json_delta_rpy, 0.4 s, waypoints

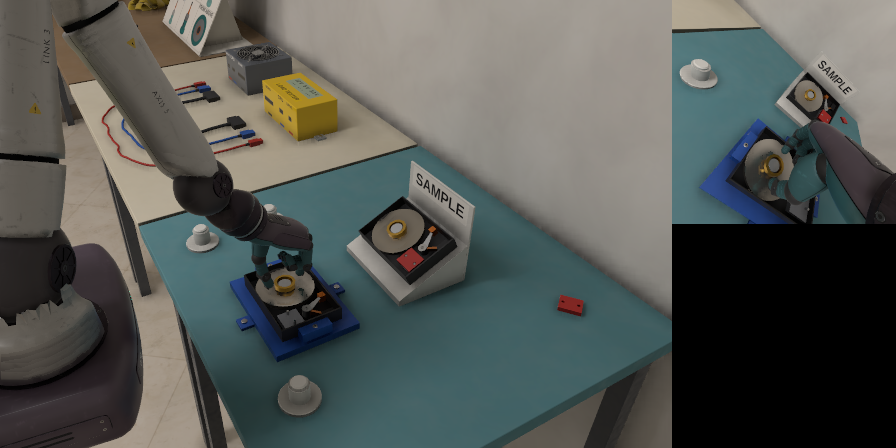R 385 154 53, 0 -2 -100, 98 18 -1, 25, tips 15 19 125, 15 75 125, 7 43 74, -10 40 66, -21 39 60. Base. Camera 187 -552 668, 31 76 -58, 92 -38 -1

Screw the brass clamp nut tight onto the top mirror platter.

{"arm": {"position": {"x": 0.4, "y": 2.9, "z": 2.1}, "rotation": {"roll": 0.9, "pitch": -0.1, "yaw": 45.6}, "grip": 0.27, "thumb": {"thumb_x": 0.1, "thumb_y": -0.6, "thumb_z": 0.1}, "index": {"index_x": 0.4, "index_y": -0.1, "index_z": 0.2}, "middle": {"middle_x": 0.0, "middle_y": 0.0, "middle_z": 0.1}, "ring": {"ring_x": 0.3, "ring_y": 0.1, "ring_z": 0.2}, "little": {"little_x": 0.3, "little_y": 0.0, "little_z": 0.2}}, "base": {"forward": -0.1, "left": 0.1, "turn_left": 0.0}}
